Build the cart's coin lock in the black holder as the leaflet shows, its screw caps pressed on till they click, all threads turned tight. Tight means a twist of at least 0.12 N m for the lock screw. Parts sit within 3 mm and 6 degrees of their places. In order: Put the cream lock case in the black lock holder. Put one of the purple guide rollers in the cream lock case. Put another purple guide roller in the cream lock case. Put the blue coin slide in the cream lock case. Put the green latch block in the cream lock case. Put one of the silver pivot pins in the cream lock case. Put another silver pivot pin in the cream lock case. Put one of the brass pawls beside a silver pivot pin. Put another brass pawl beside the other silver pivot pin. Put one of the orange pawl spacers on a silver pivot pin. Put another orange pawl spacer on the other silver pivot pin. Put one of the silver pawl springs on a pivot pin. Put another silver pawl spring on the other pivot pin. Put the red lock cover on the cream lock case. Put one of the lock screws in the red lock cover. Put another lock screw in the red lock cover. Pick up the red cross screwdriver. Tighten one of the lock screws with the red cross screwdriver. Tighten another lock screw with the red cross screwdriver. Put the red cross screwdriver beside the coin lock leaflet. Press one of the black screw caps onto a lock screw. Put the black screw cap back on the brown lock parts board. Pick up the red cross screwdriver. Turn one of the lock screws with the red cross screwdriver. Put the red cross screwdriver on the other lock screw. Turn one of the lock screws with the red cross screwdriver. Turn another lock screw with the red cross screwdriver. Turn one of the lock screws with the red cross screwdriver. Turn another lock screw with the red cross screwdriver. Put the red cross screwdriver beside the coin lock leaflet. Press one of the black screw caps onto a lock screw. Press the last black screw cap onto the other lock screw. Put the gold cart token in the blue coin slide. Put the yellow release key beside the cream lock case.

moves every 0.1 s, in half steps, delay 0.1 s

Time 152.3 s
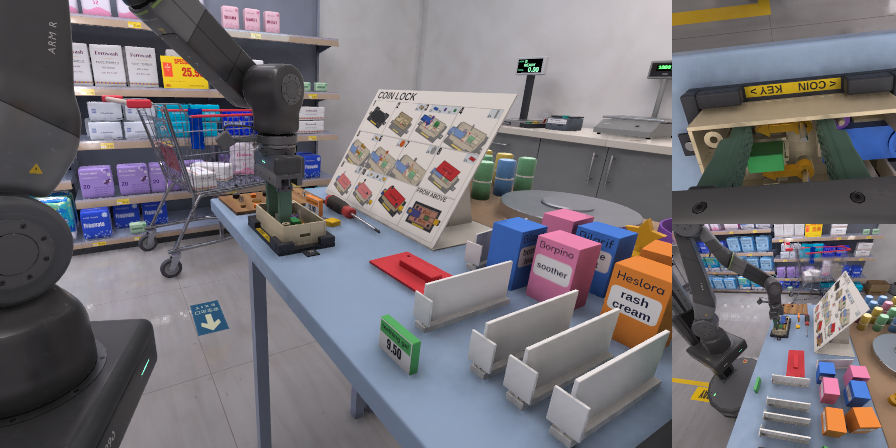C519 R473562415500600500453500588049e423440371

R499478498
R501468498
R501466498
R501476498
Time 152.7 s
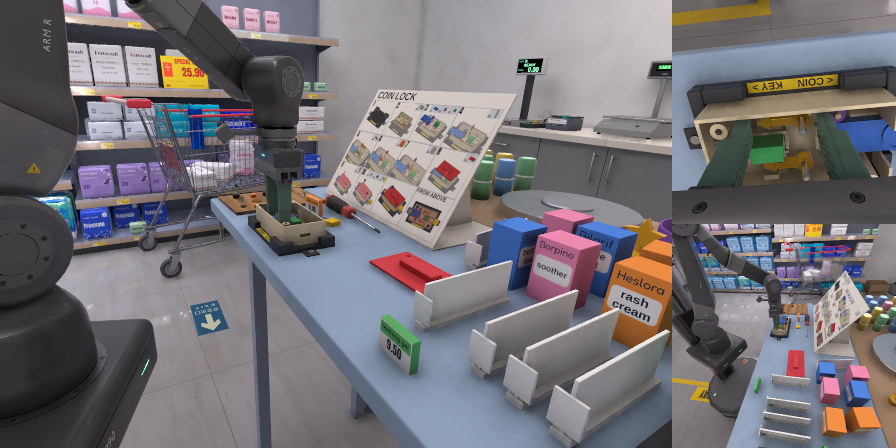C519 R474557415500600500453500588049e420439367

R500488500
R500496500
hold
hold
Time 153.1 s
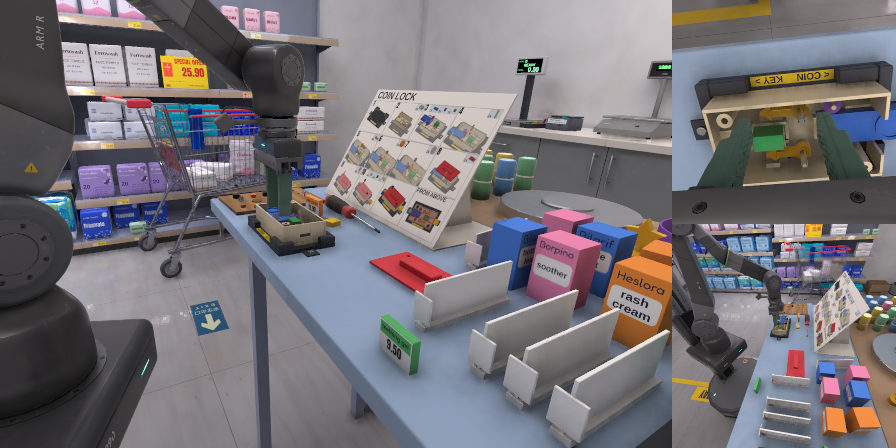C519 R474555415500600500453500588049e420439366

R494492509500500500477
R487486524
R477486548
R469490570
R463494583
